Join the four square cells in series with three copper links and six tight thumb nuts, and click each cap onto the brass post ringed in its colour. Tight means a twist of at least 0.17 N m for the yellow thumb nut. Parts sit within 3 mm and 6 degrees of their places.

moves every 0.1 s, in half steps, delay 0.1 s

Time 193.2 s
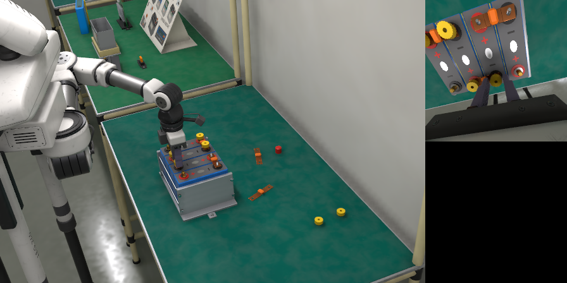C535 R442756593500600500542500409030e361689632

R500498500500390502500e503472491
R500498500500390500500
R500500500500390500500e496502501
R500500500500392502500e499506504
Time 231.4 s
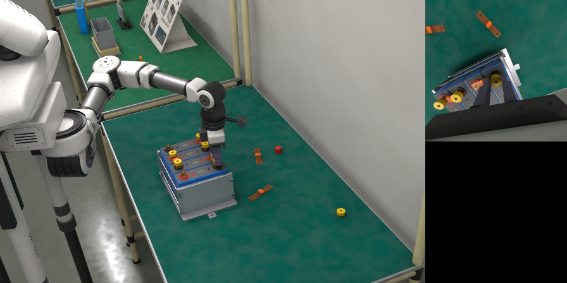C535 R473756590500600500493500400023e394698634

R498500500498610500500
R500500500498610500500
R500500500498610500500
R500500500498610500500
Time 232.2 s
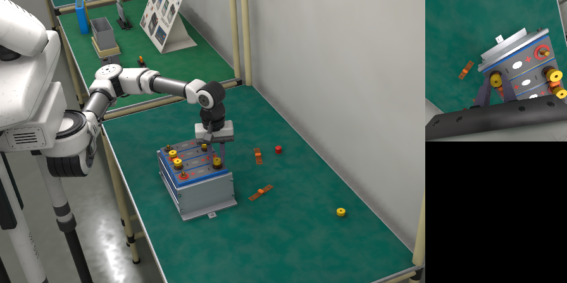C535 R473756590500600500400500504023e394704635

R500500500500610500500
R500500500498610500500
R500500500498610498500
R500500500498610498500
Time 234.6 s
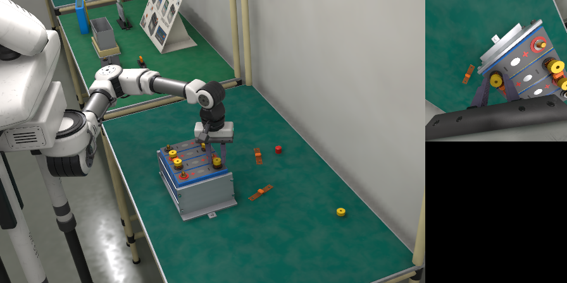C535 R473756590500600500400500499030e394705635

R500500500500390500500e500492498
R500500502502390500500
R500500500502390500500
R500500500500390500500
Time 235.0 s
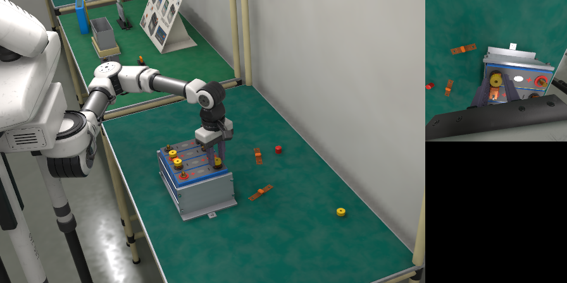C535 R473756590500600500440500420030e394701634

R500500500500390500500
R500500500500390500500
R500500500500392500500e500486498
R500500500500390502500
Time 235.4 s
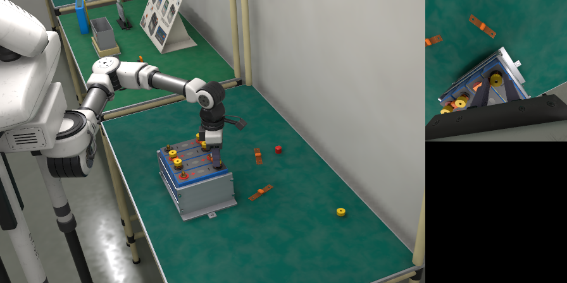C535 R473756590500600500508500400030e393698634

R500500500500390502500
R500500500502390500500
R500498500502390500500
R500500500500390500500e499482496
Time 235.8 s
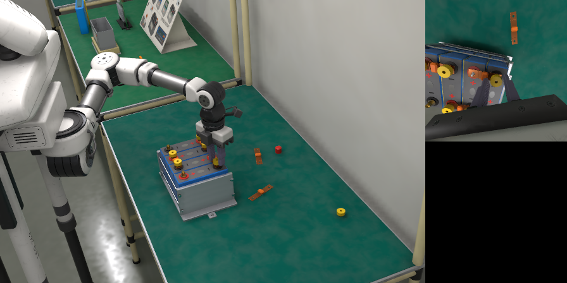C535 R473756590500600500579500438030e393693633

R500500500500390500500
R500500500500390502500
R500500500500390502500
R500500500500390500500
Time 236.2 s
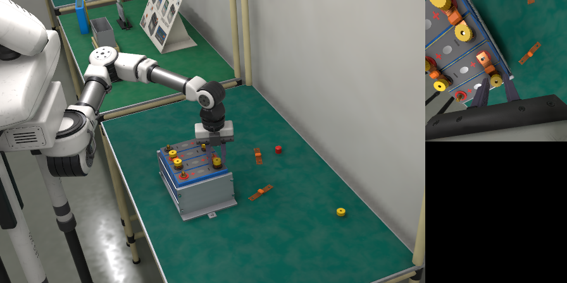C535 R473756590500600500599500516030e393688632

R500500500500398500500e499478492
R500500500500436502500
R500500500
hold
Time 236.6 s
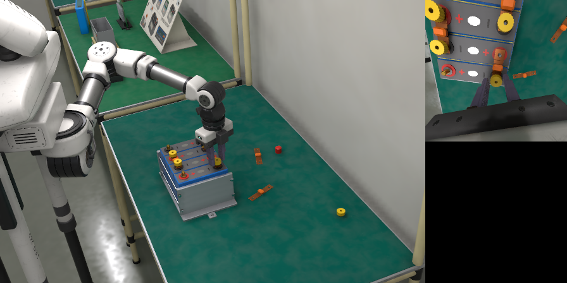C535 R473756590499600500573501568030e393684630

R500500500500500500483
hold
R500500500
hold
hold
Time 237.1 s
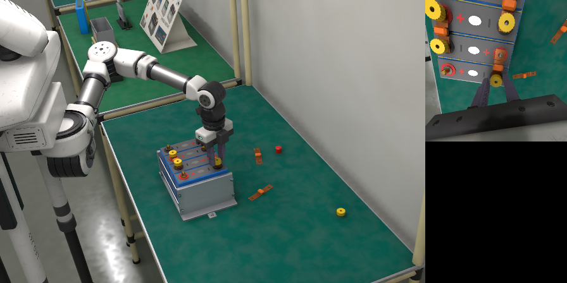C535 R473756590499600500573501568024e393684630

hold
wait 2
R500500500500546498500
R500500500500592498500
R500500500500608498500
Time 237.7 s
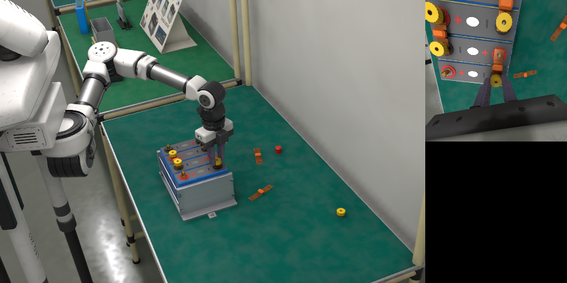C535 R473756590500600500587500550023e393686631

R500500500500610498500
R500500500500610498500e499532508
R500500500500610498500
R500500500498610498500
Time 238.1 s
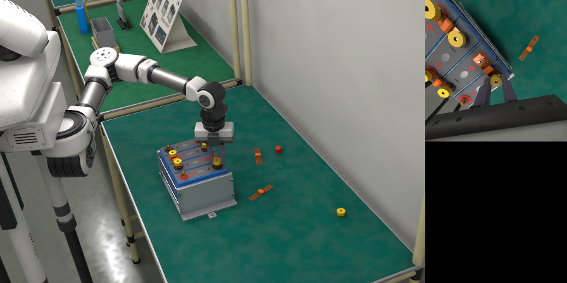C535 R473756590500600500598500480023e393690632

R500500500498610498500
R500500500498610498500
R500500500500610498500
R500500500498610498500
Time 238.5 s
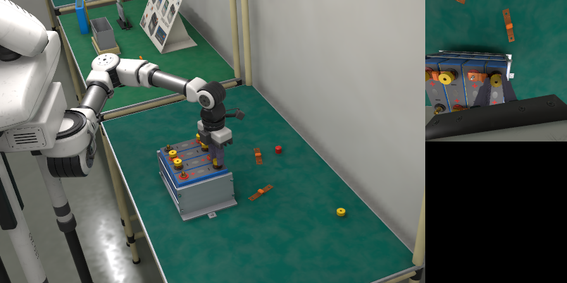C535 R473756590500600500552500415023e394695633

R498500500498610500500
R498500500498610500500e501526504
R498500500498610498500
R500500500498610498500
